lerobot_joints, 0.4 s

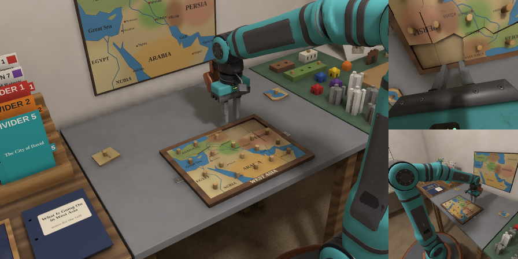R joints -28 -7 122 0 65 3, 497 228 57, -1 0 -100, -41 91 1, 28. Camera -534 419 702, 83 -6 -55, -11 -99 -6
{"j1.pos": -27.5, "j2.pos": -6.7, "j3.pos": 122.1, "j4.pos": 0.3, "j5.pos": 64.7, "j6.pos": 2.9, "grip.pos": 26}

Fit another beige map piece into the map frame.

{"j1.pos": -14.1, "j2.pos": -2.0, "j3.pos": 117.3, "j4.pos": 0.1, "j5.pos": 64.4, "j6.pos": 0.9, "grip.pos": 26}
